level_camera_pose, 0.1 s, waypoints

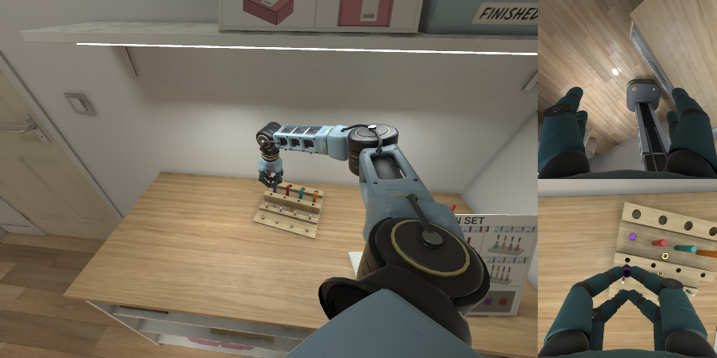R 8 542 600, 1 99 14, 99 0 -13, 5, tips 19 -11 131, 19 10 132, -19 7 130, -19 -4 131. L -475 294 79, 0 100 0, 70 0 72, 112, tips 19 66 131, 19 -66 131, -19 -66 131, -19 66 131. Base. Head -46 41. Camera 681, 0 66 75, 100 0 0
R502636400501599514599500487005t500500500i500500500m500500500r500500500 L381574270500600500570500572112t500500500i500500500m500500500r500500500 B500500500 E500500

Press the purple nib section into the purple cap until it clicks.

R502635400502599514599500488000t500508497i500488494m500491495r500510495 E505500
